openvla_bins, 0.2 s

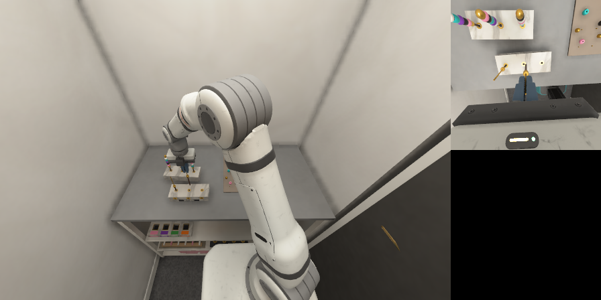R -187 93 710, 0 72 69, 100 -2 2, 3. Base. Camera 1617, 0 -72 -69

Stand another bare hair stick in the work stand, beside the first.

122 136 127 128 128 128 0 128 128 128
